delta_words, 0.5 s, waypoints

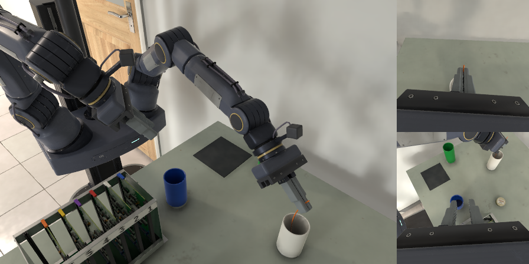R -111 388 491, 59 80 14, 29 -4 -96, 24. L 215 513 383, 48 56 -68, -80 -4 -60, 0. Camera 1479, -1 63 78, 100 1 0

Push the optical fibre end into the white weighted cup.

R right 0 L right 1 down 9 tipaway 0 close 1
